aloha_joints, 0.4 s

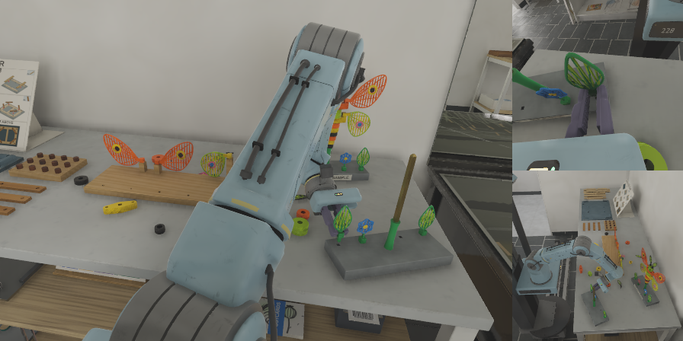R joints 18 54 12 94 -75 120 -52, 447 -166 57, -84 -35 -42, -39 92 0, 12. Torso joints 490. Base. Camera -126 -80 464, 88 13 -45, 16 -99 4
[0.310, 0.950, 0.202, 1.635, -1.315, 2.091, -0.900, 0.16, 0.490, 0.000, 0.000, 0.000]

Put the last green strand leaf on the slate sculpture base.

[0.310, 0.971, 0.204, 1.629, -1.309, 2.074, -0.880, 0.16, 0.490, 0.000, 0.000, 0.000]
